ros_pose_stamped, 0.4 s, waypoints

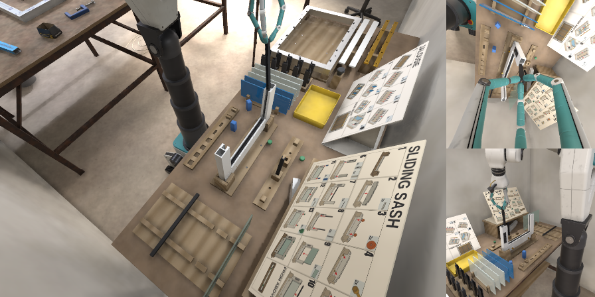R 385 52 1190, 31 -34 -89, 91 -16 38, 8, tips 0 -7 200, 11 6 200, -9 5 199. Base. Camera 610 -532 1590, -31 40 -86, 86 51 -7
pose: {position: {x: 0.3850, y: 0.0522, z: 1.1897}, orientation: {x: 0.762, y: 0.604, z: 0.017, w: 0.234}}
gripper: {position: 0.0076}
thumb: {thumb_x: 0.0000, thumb_y: -0.0075, thumb_z: 0.1995}
index: {index_x: 0.0108, index_y: 0.0063, index_z: 0.1995}
middle: {middle_x: -0.0090, middle_y: 0.0055, middle_z: 0.1994}
base: {forward: 0.0000, left: 0.0000, turn_left: 0.000}

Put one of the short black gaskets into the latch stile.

pose: {position: {x: 0.4130, y: 0.0197, z: 1.1956}, orientation: {x: 0.780, y: 0.618, z: 0.010, w: 0.097}}
gripper: {position: 0.0000}
thumb: {thumb_x: 0.0000, thumb_y: -0.0055, thumb_z: 0.1982}
index: {index_x: 0.0038, index_y: 0.0023, index_z: 0.1965}
middle: {middle_x: -0.0039, middle_y: 0.0052, middle_z: 0.1981}
base: {forward: -0.0001, left: -0.0001, turn_left: 0.000}
